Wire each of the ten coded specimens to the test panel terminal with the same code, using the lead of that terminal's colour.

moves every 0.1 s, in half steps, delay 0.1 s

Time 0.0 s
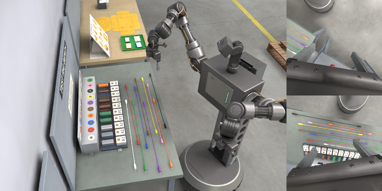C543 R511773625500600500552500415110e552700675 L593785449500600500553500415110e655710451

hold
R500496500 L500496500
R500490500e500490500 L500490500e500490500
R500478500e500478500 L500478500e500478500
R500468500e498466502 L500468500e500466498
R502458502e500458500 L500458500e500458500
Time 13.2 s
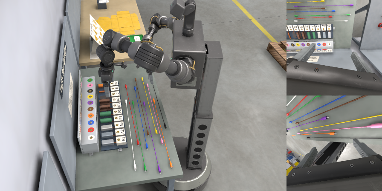C543 R508840656515586451482552584110e524753742 L451731517500600500491500400110e502656480

R453508512519414536500e409478450
R450502519519416534500e415470450
R446496523521420530500e423468451
R444492527523424526500e431468452
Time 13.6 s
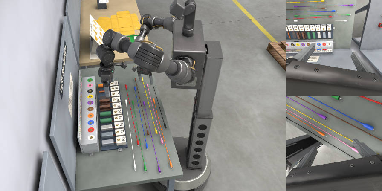C543 R498841659515595473425529560110e505749732 L451731517500600500491500400110e501656480

R444488527522432524500e439466453
R446486527520438520500e446460457
R450484525520444516500
R456482524519452512500
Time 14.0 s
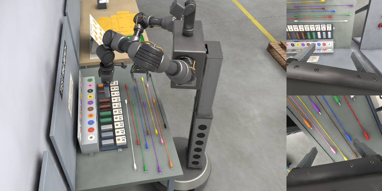C543 R487839665508599493402509520110e492742723 L451731517500600500491500400110e501656480

R460482522517460510500
R465484517515468509500
R471486515513474507500e478478476
R481490510509482505500e482478480
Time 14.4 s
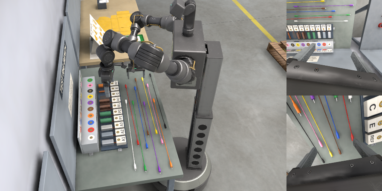C543 R479835669501600506400502494110e486737717 L451731517500600500491500400110e501656480

R486492505506488503500e489488487
Re498500498
hold
hold
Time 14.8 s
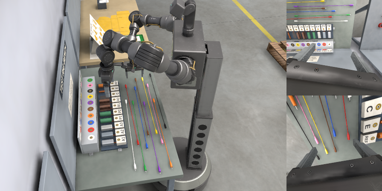C543 R476834670499600510401500486110e484734715 L451731517500600500491500400110e501656480

R497504492500500500460 L508516495500516502460
R492508483502500500460 L515536487500532504460
R487510473504500502460 L522556478503552506460
R487510467504500502460 L525570471503566508460
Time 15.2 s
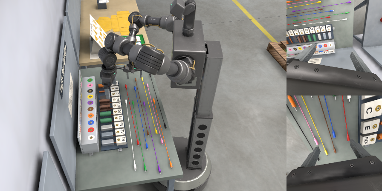C543 R475835668499599510401500486084e483735713 L453735516498600500476500403097e502658477

R487512465504500502460 L527580471505576510460
R487512467504502500460 L530586473507584507460e513580428
R487512469506500499470 L530584475507586505463
R487512471 L528584475507586505500e512590439
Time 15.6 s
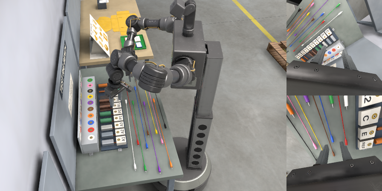C543 R473838661498599514401500487027e478738704 L459752510494600506428500431041e505670464

R487510471504500502500 L526582475509588505500
R489508473504500502500 L526584473508588503500
R489508473504500502500 L526580475508588501500e509574465
R490508475 L526582477508588501500
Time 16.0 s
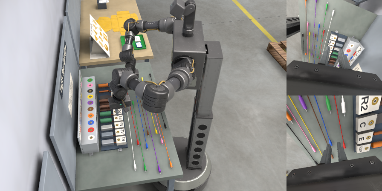C543 R470840655498599517401500486018e475740696 L464769505498599515401500484026e508687453

R490508475502500500500 L524582478508590499500e496562482
R490506475504500500500 L522582478506588499500e487552493
R488508475e486494457 L522582478506588497500
R488508475502500502500e486490457 L520582476506588497500e472536507
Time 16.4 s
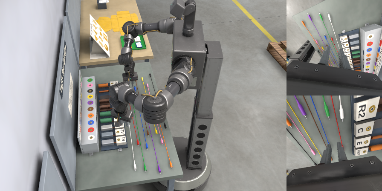C543 R468841650498598519401500486018e473741688 L469786500509598518411500545026e507700449

R488506477502500502500e488492461 L520580478506588495500
R490506477504500500500e490496461 L520582478506590495500e458538518
R488506479e492498463 L518582478503588494500e452536525
R488508479502500502500 L516582478503588494500e447530531
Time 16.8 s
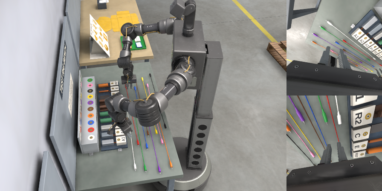C543 R465843645497598521401500487018e470740680 L473803495523597512454500589026e500707452

R488508479502500502500 L514580479501588494500e447540535
R490510479504500502500 L512580481501588494500
R490510479 L514582483499588494500
R490512479502500500500 L512582481497588494500e454554541
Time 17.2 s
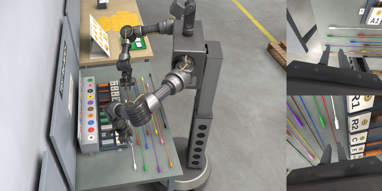C543 R463845641497597523401500487018e469740673 L476820491531595496514500599026e489715458

R488514481502500500500 L510582483497590494500e461560538
R488516483504500500500 L509580485495586494500e469566535
R488518483 L507578485495584494500e473566537
R491522485502500502500 L507574487493580495500e481568534
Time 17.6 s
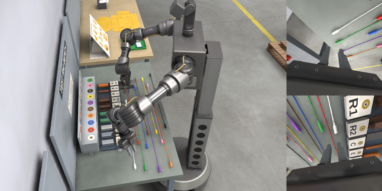C543 R461848637497597525401500487018e469743667 L478837488526593475569500572026e480727467

R493524489502500502500 L505568489494574497500e489564529
R495526490504500502500 L503560494494564499500e492554525
R495524492 L502548496494552499500e501548514
R497524494 L500540498494542499500e505546512
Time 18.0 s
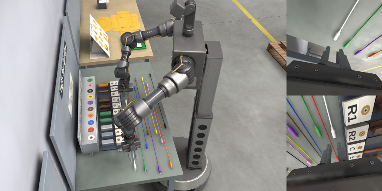C543 R459853634496596528401500487018e470747661 L479850486512591461595500530026e477740473

R498522498502500500500 L500532498496528500500e503534512
R498522500e509526493 L500528500496516500500
R500516500 L500516500
hold
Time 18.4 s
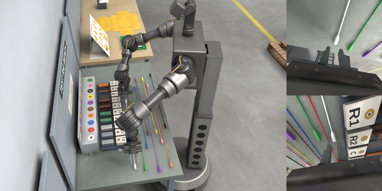C543 R459857634497596529401500487018e472751658 L478857485506590457599500513026e478747476

hold
hold
R500514500500500502500 L502516498
R500530500 L504532500e510530503
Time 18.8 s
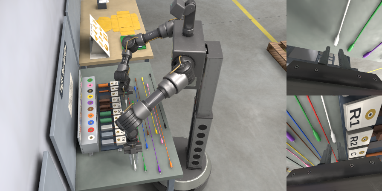C543 R459858634496596529401500487018e472752658 L478857485506590457599500513026e477748476

R500540500 L504540500e516538500
R500536500 L504538500e514532501
R500530498 L504530498
R500522500502498500482 L504522500500498500474
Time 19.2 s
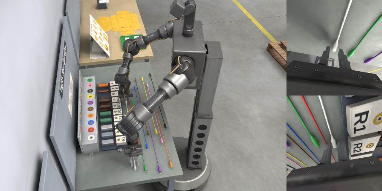C543 R459865634496596529401500487018e474757656 L479865485506590457599500513026e480754477

R500512500 L500510500
R500504500500500500500 L500504502
R500502500
hold
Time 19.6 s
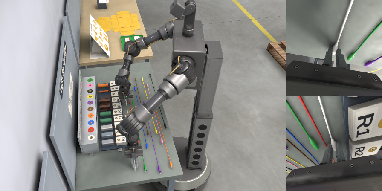C543 R459867634496595530401500486012e475759655 L479867485506590457599500514012e480756478

hold
R500498498 L500496502
R501482494496502500500 L499474508504498502500
R501460488490504499500 L497446514508496501500
R500442482478510498500 L494422521520490504500
